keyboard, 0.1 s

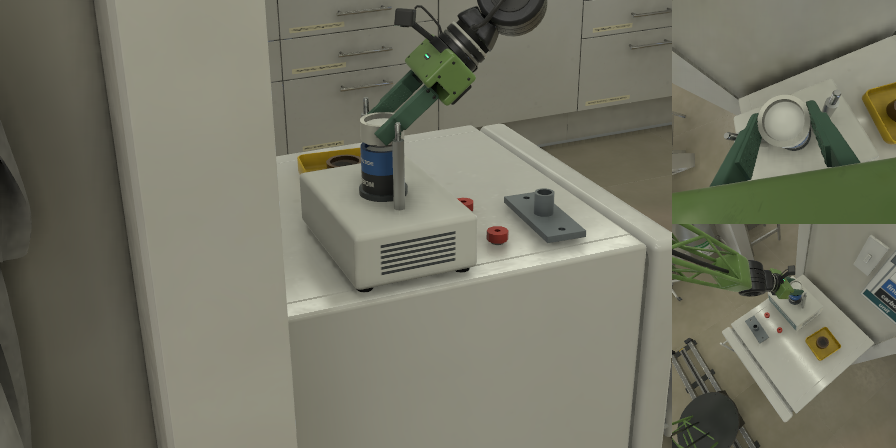R 34 454 1279, -74 66 -13, -17 0 99, 56. Base. Camera 627, -2 42 91, 100 4 0

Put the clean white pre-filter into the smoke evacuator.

> f3 x9
